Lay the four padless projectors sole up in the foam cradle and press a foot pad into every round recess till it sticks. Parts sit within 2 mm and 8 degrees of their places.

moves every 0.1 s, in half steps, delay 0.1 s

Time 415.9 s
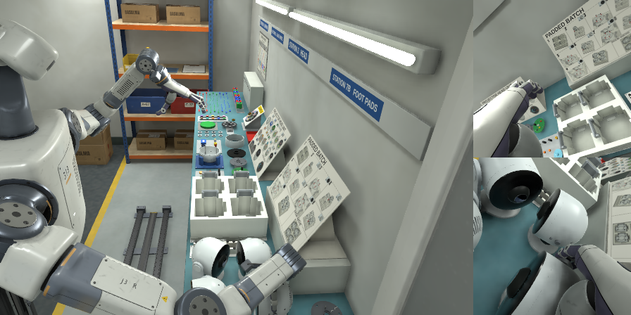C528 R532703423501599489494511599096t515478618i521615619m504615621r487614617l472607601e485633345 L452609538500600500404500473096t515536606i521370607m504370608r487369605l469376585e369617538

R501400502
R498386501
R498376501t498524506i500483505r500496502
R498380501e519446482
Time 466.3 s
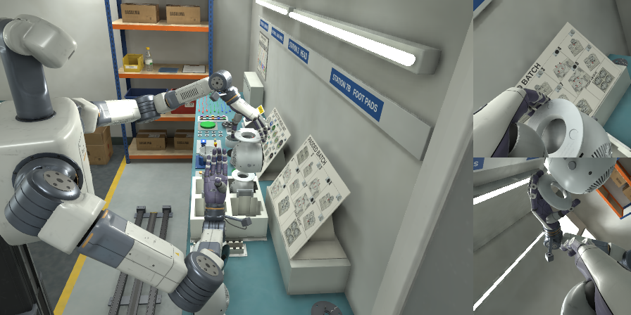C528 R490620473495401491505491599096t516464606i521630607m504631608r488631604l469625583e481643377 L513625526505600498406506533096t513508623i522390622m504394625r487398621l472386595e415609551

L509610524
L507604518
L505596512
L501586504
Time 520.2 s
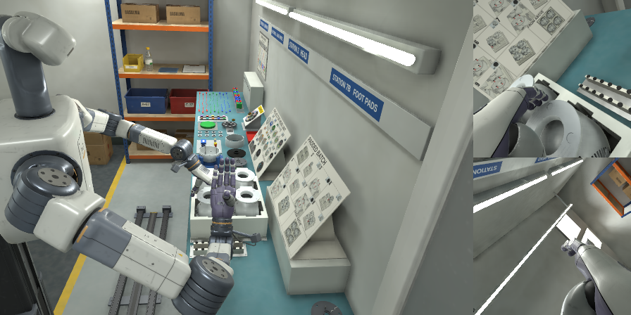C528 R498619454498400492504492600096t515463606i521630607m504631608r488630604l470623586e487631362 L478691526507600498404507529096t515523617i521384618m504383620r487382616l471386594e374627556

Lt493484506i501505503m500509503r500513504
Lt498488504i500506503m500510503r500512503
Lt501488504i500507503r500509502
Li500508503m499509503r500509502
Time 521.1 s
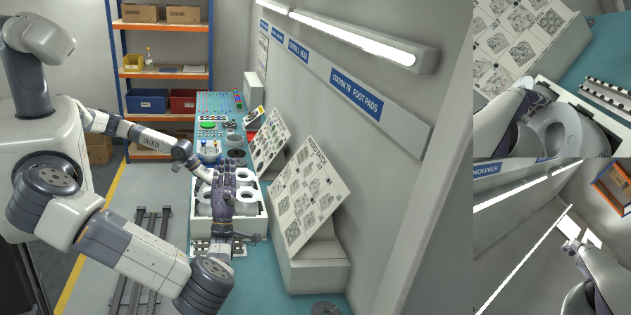C528 R498619454498400492504492600096t515463606i521630607m504631608r488630604l470623586e487631362 L479691526508600497405508529096t507514621i522395624m503397626r487401622l471386594e375627556

hold
hold
L496490501501498502500m500501499r501503500
L497480500503498503500r501504500
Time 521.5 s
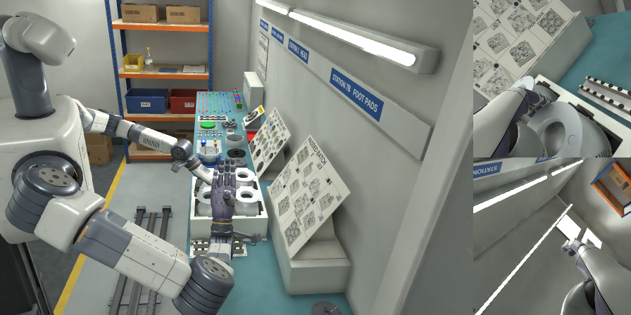C528 R498619454498400492504492600096t515463606i521630607m504631608r488630604l470623586e487631362 L478691526508600497405508529096t508512622i522394624m504397626r487401622l471386594e374627556

L499482498r501506500
L502492499503498500500t500493501i499512503m500505499r501510501
L502500499503498500500i499513504m500508500r501512501
Lm500511501r501513501
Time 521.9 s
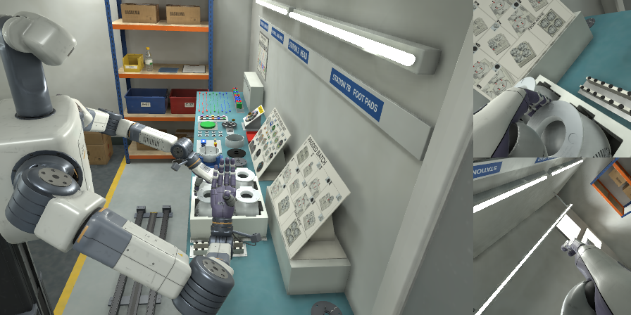C528 R498619454498400492504492600096t515463606i521630607m504631608r488630604l470623586e487631362 L478690526507600498405507529096t510511622i522393623m504394624r488399621l471386594e375626556

hold
hold
hold
L497498503500500500500
L498500504
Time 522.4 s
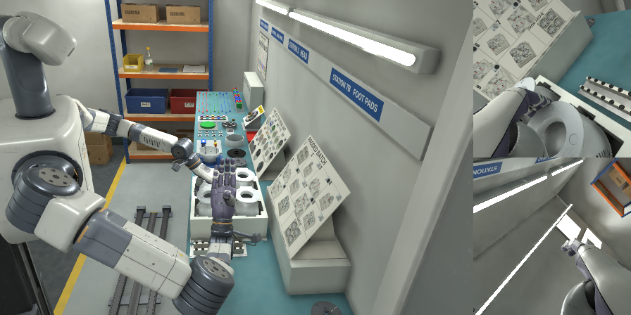C528 R498619454498400492504492600096t515463606i521630607m504631608r488630604l470623586e487631362 L479690526507600499405507529096t510512622i522393624m504396625r488401621l471386594e375626556

L499506506500500500500
L498512504500500500500
L500512503
L498506501
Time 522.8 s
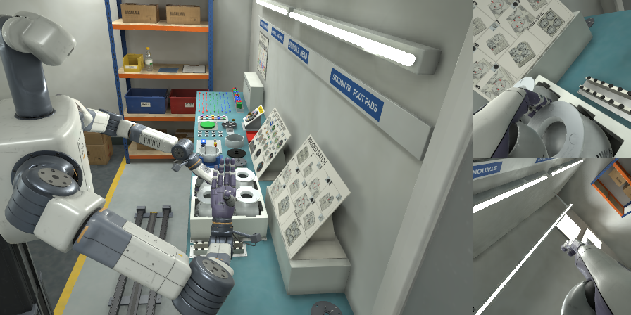C528 R498619454498400492504492600096t515463606i521630607m504631608r488630604l470623586e487631362 L479691526507600498405507530096t511512622i522393624m504396625r488401621l471386594e375627556

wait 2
Lt499494501i499509503m500501500r500501500
Lt500498500i500503501
Lt500501499i500499499m500499500r500499500l500499499
Lt500504498i500495497m500498500r500498500l500497497
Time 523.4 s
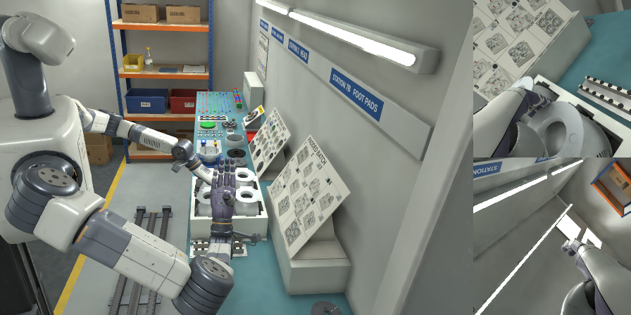C528 R498619454498400492504492600096t515463606i521630607m504631608r488630604l470623586e487631362 L479691526507600498405508530096t511512622i522392624m504395625r487400621l471386594e375627556

Lt500506497m500495499r500496500l499495495
Lt506510496i499492495m500489495r500483495
Lt503505498i499496496m500491495r500486495l501500500
Lt502502499i499495495m500495497l501503503
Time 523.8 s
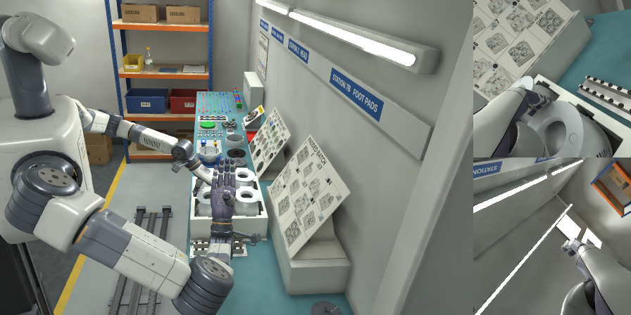C528 R498619454498400492504492600096t515463606i521630607m504631608r488630604l470623586e487631362 L479691526507600498405508530096t512519619i522389622m504390623r487393620l471381590e375627556

Lt500499500i499496496r500498499l500503503
Li500498499l500503503
Ll500503503
Ll501503503
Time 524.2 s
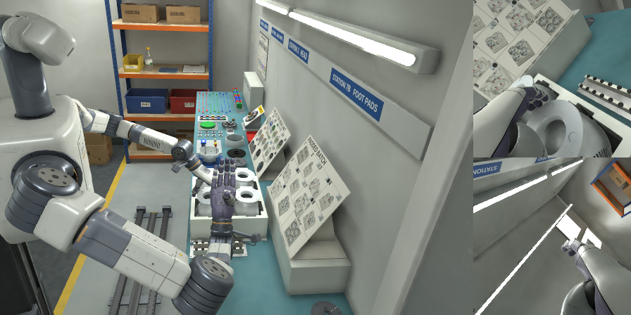C528 R498619454498400492504492600096t515463606i521630607m504631608r488630604l470623586e487631362 L478692526507600498405507530096t514521618i521384618m504385620r487384616l471384593e375627556

hold
hold
L499500498501498502500t500502499i500499499m500498499r500499499l500499499
L497500497503496500500
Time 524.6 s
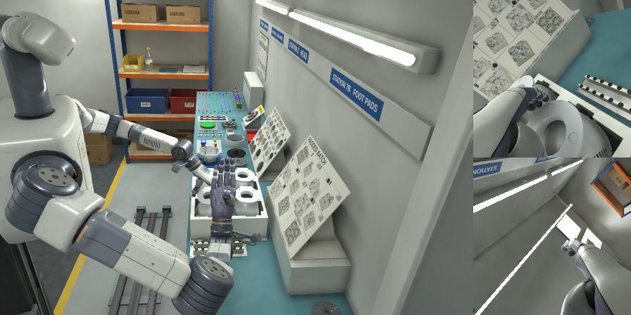C528 R498619454498400492504492600096t515463606i521630607m504631608r488630604l470623586e487631362 L478692526507600498405507530096t515521618i521385619m504385620r487384616l472387596e375627556

L497500497
L496500498503498500500
hold
L500500500
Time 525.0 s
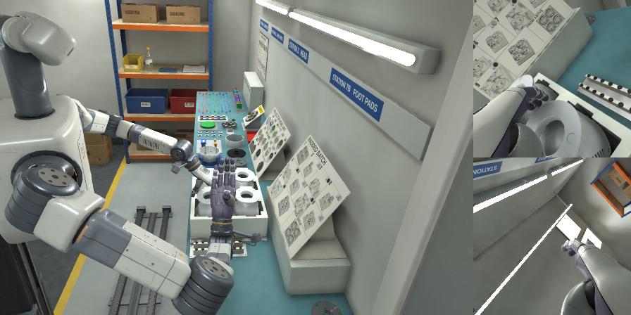C528 R498619454498400492504492600096t515463606i521630607m504631608r488630604l470623586e487631362 L478691526507600500404507528096t515523617i521384618m504383619r487383615l472386595e375627556

hold
Lt491498501i500505503m500508504r500511504
Lt492488505r500513504
Lt494488505i500505503m500508504r500513504
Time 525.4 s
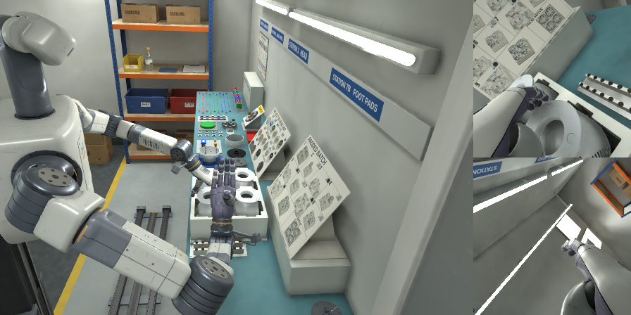C528 R498619454498400492504492600096t515463606i521630607m504631608r488630604l470623586e487631362 L478691526507600500404506528096t515523617i521384618m504383619r487383616l472386595e375627556

Lt500487505i500506503m500509503r500511503
Lt502490503i500506503
Lt501492502i500507503m500507502r500510503
Li500508503m500510502r501510502
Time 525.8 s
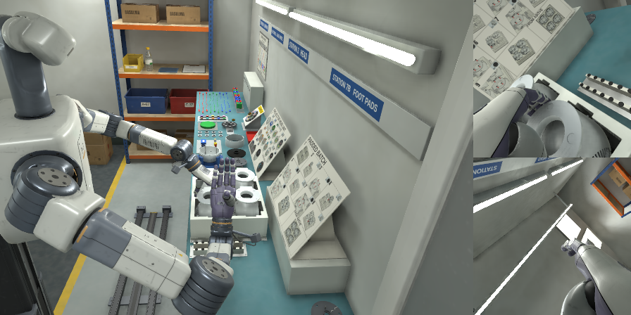C528 R498619454498400492504492600096t515463606i521630607m504631608r488630604l470623586e487631362 L478691526507600500404506528096t508511622i521391622m504393624r487398620l472386595e375627556

Lt503490502i500509503m501512502
Lt504486503m501513501
Lt504485503m501513501
L496502501
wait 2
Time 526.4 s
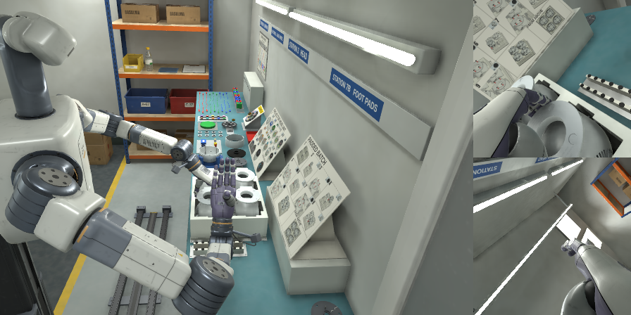C528 R498619454498400492504492600096t515463606i521630607m504631608r488630604l470623586e487631362 L478691526507600500404507529096t510511622i522393623m505396626r488399621l472386595e375627556

L497494500
L497486500498498501500
L498480501497500500500
L500478503
L500488503
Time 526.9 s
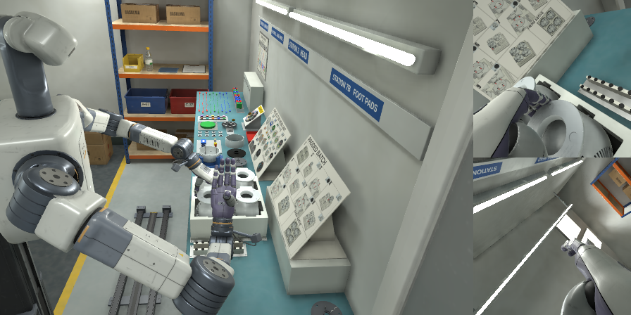C528 R498619454498400492504492600096t515463606i521630607m504631608r488630604l470623586e487631362 L478690526507600499405507529096t512510623i522392623m505395626r488399621l472386595e375626556

L500500500
Lt499487502
hold
L498498501t498487502
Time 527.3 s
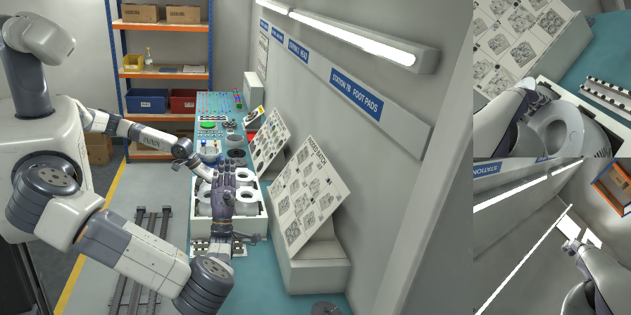C528 R498619454498400492504492600096t515463606i521630607m504631608r488630604l470623586e487631362 L478689526507600499405507529096t513510623i522392623m504395626r488399621l472386595e375626556

hold
hold
L498498501498500501500
L498500501498502501500
L500500503497504500500
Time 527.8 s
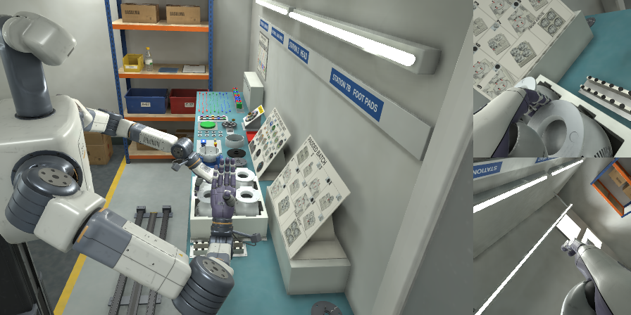C528 R498619454498400492504492600096t515463606i521630607m504631608r488630604l470623586e487631362 L478689526507600499405507529096t512510623i522392623m504395626r488399621l472386595e375626556

hold
L501504502
L500510500500500500500
L499510498
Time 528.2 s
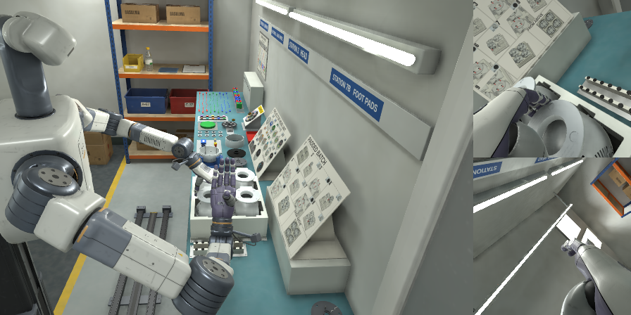C528 R498619454498400492504492600096t515463606i521630607m504631608r488630604l470623586e487631362 L478690527507600497405507531096t513511623i522392623m504395626r488399621l472386595e375626556

L500504500
hold
hold
L500490500503500500500
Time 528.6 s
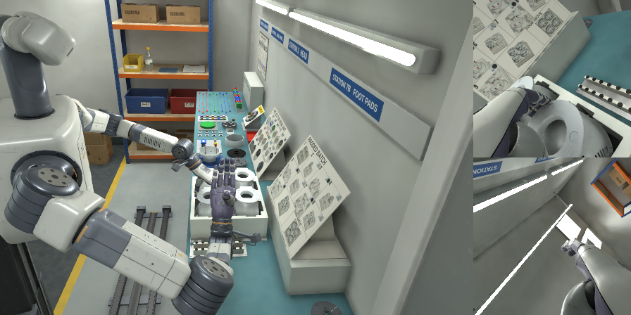C528 R498619454498400492504492600096t515463606i521630607m504631608r488630604l470623586e487631362 L478691526507600497405507531096t513511623i522392623m504395626r488399621l472386595e375627556

L502480499503502500500
L503482500
L502492499502502499500
hold
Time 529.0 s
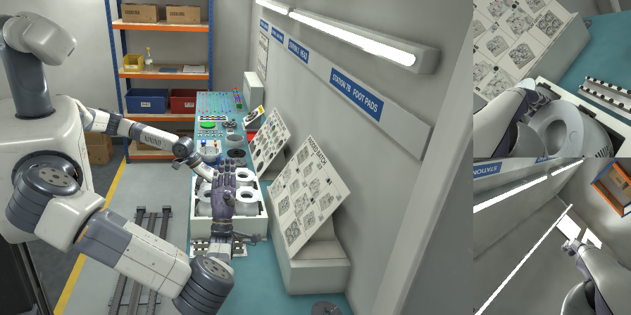C528 R498619454498400492504492600096t515463606i521630607m504631608r488630604l470623586e487631362 L479689527506600498406507532096t513511623i522392623m504395626r488400621l472386595e375626557

hold
hold
L500500500502500499500
L500504500
L500510500503500500500
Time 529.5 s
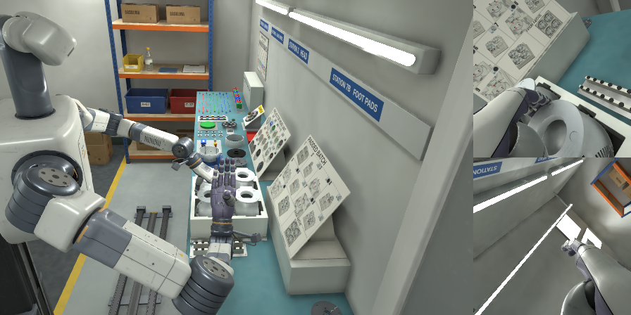C528 R498619454498400492504492600096t515463606i521630607m504631608r488630604l470623586e487631362 L479690527507600499406507533096t513511623i522392623m504395626r488400621l472386595e375626556

L500512500
L500508500
hold
hold
L500504500t499493502i500504502m500507501r500504501
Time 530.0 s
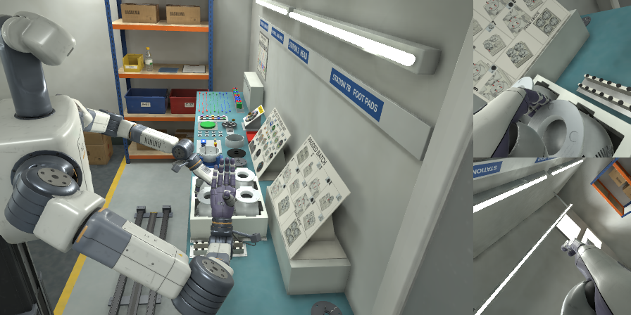C528 R498619454498400492504492600096t515463606i521630607m504631608r488630604l470623586e487631362 L479691527507600500406506533096t513511623i522392623m504395626r488400621l472386595e376627556

Lt501500500i500501500m500500501r500501500
Lt500502500i500498499m500498499r500498500l500498498
Lt500502500i500494497m500495498r500496500l500496496
Lt500507497i500490492m500494495r500487496l498491491
Lt501509494i499488491m500490494r500487495l499494494
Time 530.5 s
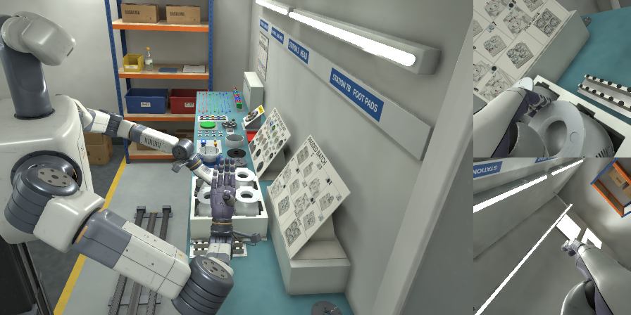C528 R498619454498400492504492600096t515463606i521630607m504631608r488630604l470623586e487631362 L479691526507600500406507533096t513516621i522390623m504393625r487398622l472384593e376627556

Lt502509494i500491493m500494497l500499499
Lt502503497i500501500l501505505
Lt503499500i500506504l501507507
Lt500496502l501507507
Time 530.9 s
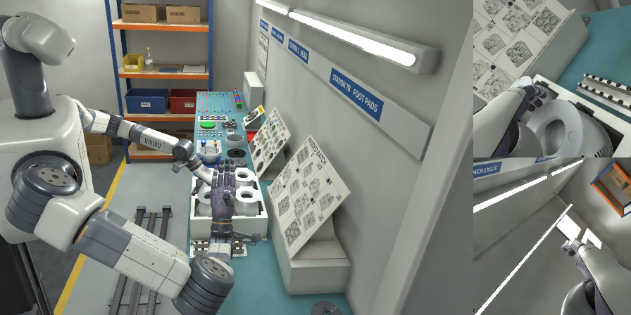C528 R498619454498400492504492600096t515463606i521630607m504631608r488630604l470623586e487631362 L479692527507600500406506533096t515525616i521379615m504385620r487385617l471380589e376627556

Lt500497501
Lt501498501
hold
hold
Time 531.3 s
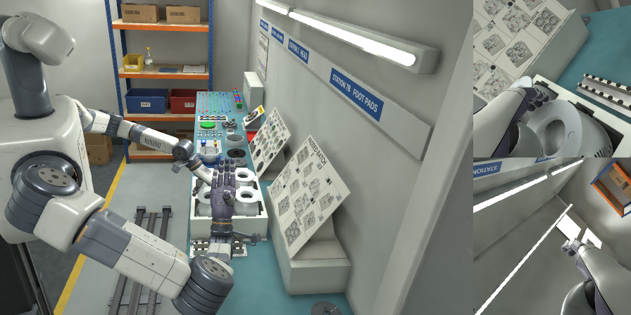C528 R498619454498400492504492600096t515463606i521630607m504631608r488630604l470623586e487631362 L479692527507600500406506533096t516521618i521385619m504385621r487385617l472387596e376627556

Lt499500500
Lt498500500
hold
R502500499501500502500 L500498500
R507498499506500511500 L500480500
R513494497512498521500 L500460500
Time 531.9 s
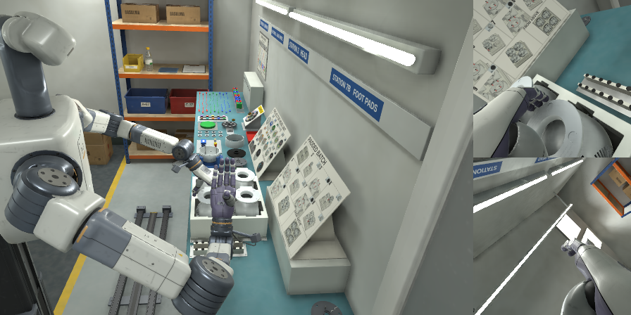C528 R498619454498400492504492600096t515463606i521630607m504631608r488630604l470623586e487631362 L479692527507600500406506533096t515521618i521386619m504385621r487385617l472387596e376627556

R521492493518496532500 L500434503
R528492490523494538500 L497418503500498500500
R533494486527494542500 L492402506500496500500
R537498482528496544500 L485394510498494501500e482448520
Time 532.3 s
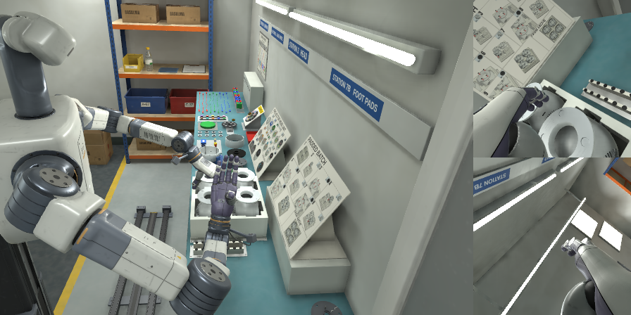C528 R502618453516403482504482598096t515463606i521630607m504631608r488630604l470623586e485634364 L479681527507600501406507532096t515521618i521386619m504385621r487385617l472387596e375623558

R539504478528496544500 L479388515498492501500
R541508477527496545500 L473388517500490503500
R539514475528496544500e488518502 L470388520500488503500
R540518473527498542500 L471390521498488504500
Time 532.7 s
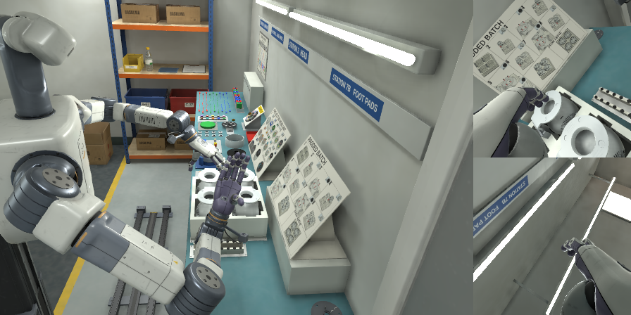C528 R511619448544417465509466594096t515463606i521630607m504631608r488630604l470623586e482639365 L475660529506600501404506527096t515521618i521386619m504385621r487385617l472387596e370613561

R540524473527498542500 L471390521498488504500
R540528470528498544500 L471390521498490504500
R539532468530498543500 L471390521500490503500
R537536467530498543500 L469388523500488503500
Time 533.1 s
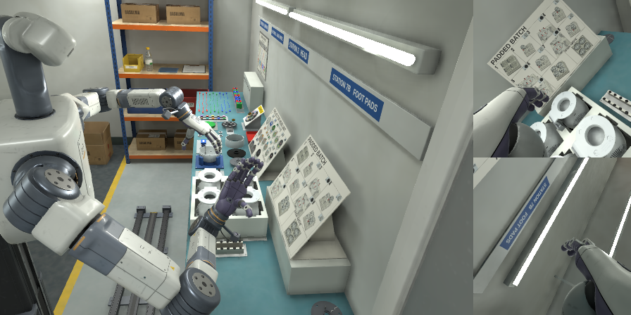C528 R519624442565440453520453586096t515463606i521630607m504631608r488630604l470623586e480643364 L469639533505600500402504520096t515521618i521386619m504385621r487385617l472387596e366604563

R536542468530498543500 L469388523500488503500
R535544466530500543500e487512487 L469388523498488504500
R533548468530500543500e489510486 L471388521498488504500
R532548466530500543500 L471390521498488504500
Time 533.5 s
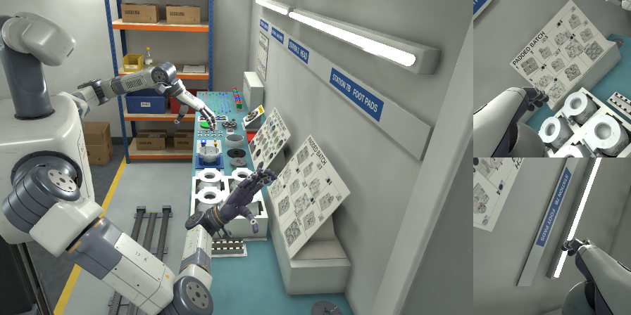C528 R527633436578471445533445576096t515463606i521630607m504631608r488630604l470623586e477646362 L463617538503600500401503512096t515521618i521386619m504385621r487385617l472387596e364598564

R526552466530500543500 L472392520500490503500
R523550465530500543500 L472394520500490503500e531474503
R519552469529500541500 L477410516500492503500e528474503
R516552469530500540500 L482432512500492503500
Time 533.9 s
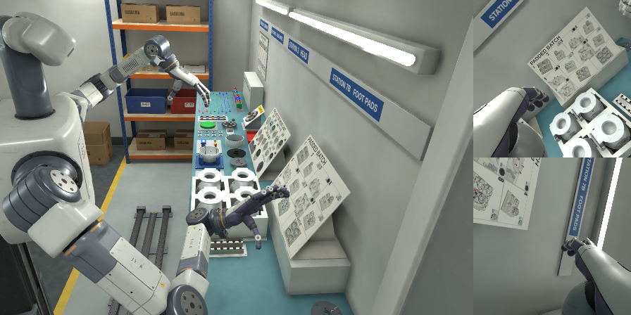C528 R532644429581505442550442565096t515463606i521630607m504631608r488630604l470623586e474648359 L457596542501600500400501505096t515521618i521386619m504385621r487385617l472387596e368594564

R513552469531500541500 L489464509
R509550470531500541500 L495486504
R504546471531500541500
R499544470530500543500e488498466
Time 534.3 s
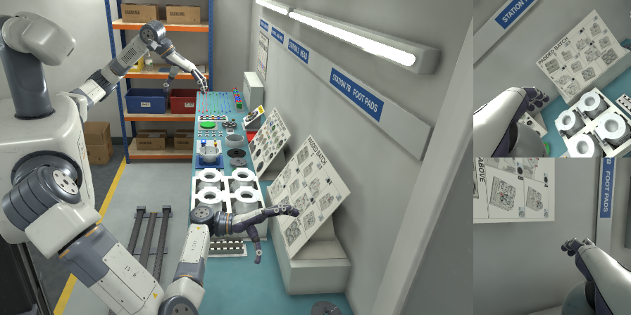C528 R535655423575538447565446553096t515463606i521630607m504631608r488630604l470623586e471650353 L455587543500600500400500501096t515521618i521386619m504385621r487385617l472387596e370592564

R496540473530500543500e490494462
R491536474531500541500
R486530473531500541500
R481524474530500540500
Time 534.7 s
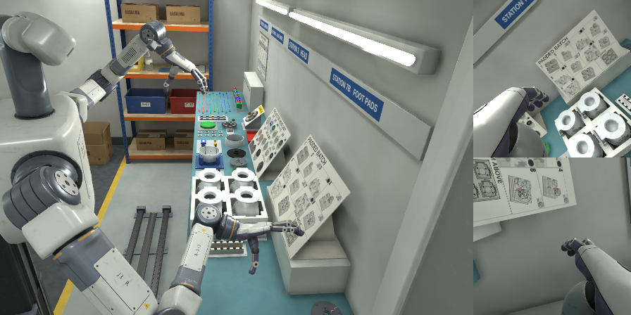C528 R534664418560568457579457543096t515463606i521630607m504631608r488630604l470623586e468649347 L455587543500600500400500501096t515521618i521386619m504385621r487385617l472387596e371591564

R474518475530500543500
R470514476530500543500
R464504475530502543500
R460498473530502543500e487482456
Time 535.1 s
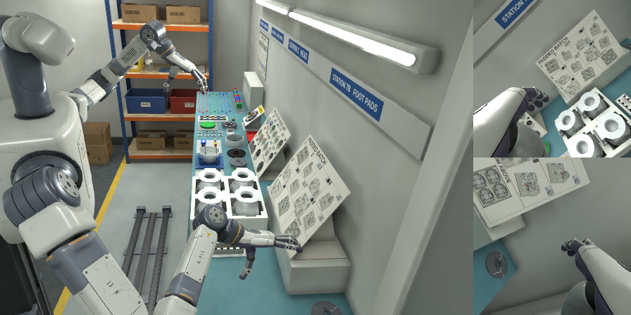C528 R528669414539588473589472536096t515463606i521630607m504631608r488630604l470623586e465648339 L455587543500600500400500501096t515521618i521386619m504385621r487385617l472387596e371591564

R453488471530504543500e488478453
R450482474529504541500e486478455
R455482480525504534500
R466484484517504524500
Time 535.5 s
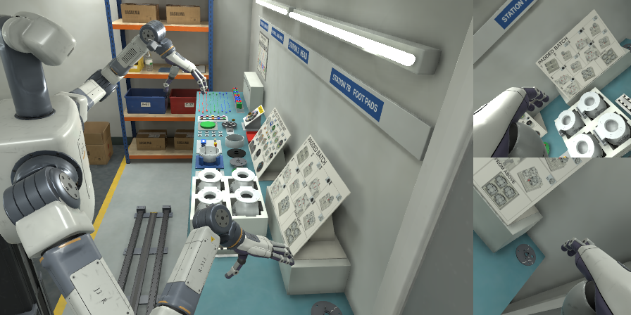C528 R520668410515598489594489531096t515463606i521630607m504631608r488630604l470623586e462645330 L455587543500600500400500501096t515521618i521386619m504385621r487385617l472387596e371592564

R480492491510502515500
R492496496
hold
hold
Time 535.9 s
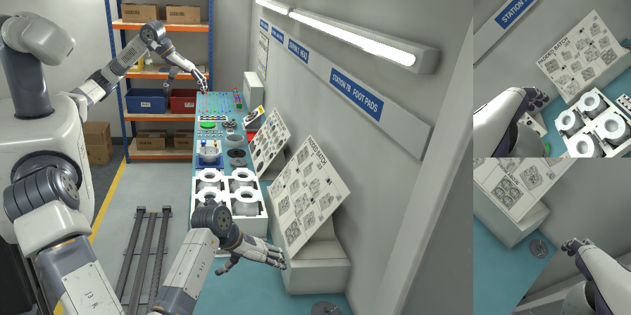C528 R513666408500600500596500529096t515463606i521630607m504631608r488630604l470623586e460643327 L455587543500600500400500501096t515521618i521386619m504385621r487385617l472387596e371591564

hold
B500501499
B501505497
B504512493
B506519489
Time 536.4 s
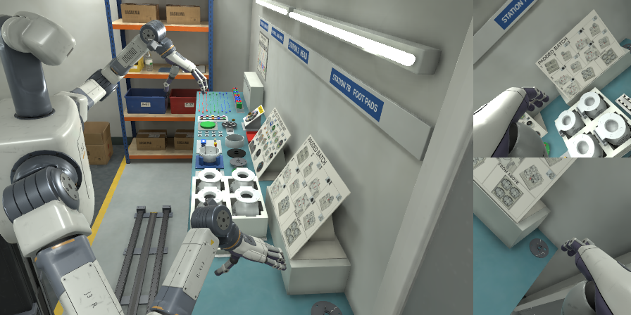C528 R513666408500600500596500528096t515463606i521630607m504631608r488630604l470623586e460643327 L455587543500600500400500502096t515521618i521386619m504385621r487385617l472387596e371591565

B507525486
B508531483
B510538479
B511543476
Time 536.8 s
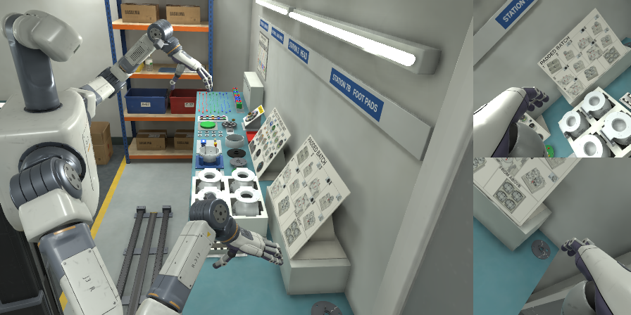C528 R511666414500600500597500524096t515463606i521630607m504631608r488630604l470623586e455643334 L460587552500600500400500506096t515521618i521386619m504385621r487385617l472387596e376591575

B511548473
B511554470
B512559468
B511563466
